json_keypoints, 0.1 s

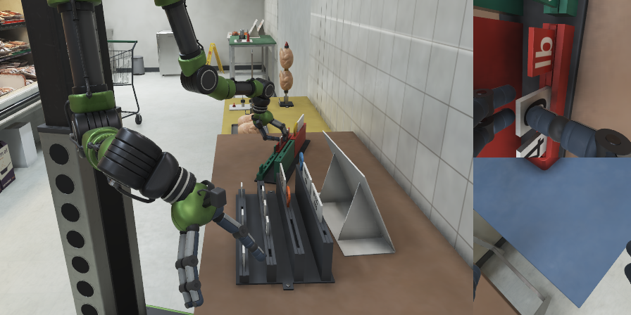R 493 -501 214, 51 -27 -81, -46 -89 0, 126, tips 0 -75 146, 12 74 147, -12 74 147. L 354 616 41, 54 -1 -84, -84 6 -54, 12, tips 0 -12 133, 12 -40 147, -12 -41 146. Base. Camera 666 -1011 622, -27 89 -37, 96 28 -2
{"right": {"points": [431.2, -468.7, 311.5, 526.6, -436.5, 213.4, 458.9, -566.0, 214.0], "thumb": [0.0, -74.8, 145.6], "index": [11.5, 73.6, 146.7], "middle": [-11.5, 73.6, 146.7]}, "left": {"points": [289.5, 617.8, 141.9, 340.6, 617.1, 32.2, 367.5, 615.4, 49.4], "thumb": [0.0, -11.6, 132.9], "index": [11.5, -40.5, 146.8], "middle": [-11.5, -40.8, 146.4]}, "base": [0.0, 0.0, 0.000]}

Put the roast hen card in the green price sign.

{"right": {"points": [431.2, -468.9, 311.5, 526.5, -436.7, 213.4, 458.9, -566.2, 214.0]}, "left": {"points": [285.9, 614.9, 168.3, 336.9, 614.3, 58.5, 364.0, 612.5, 75.8], "thumb": [0.0, -11.6, 132.7], "index": [11.5, -40.5, 146.5], "middle": [-11.5, -40.6, 146.9]}, "base": [-0.1, -0.1, 0.000]}
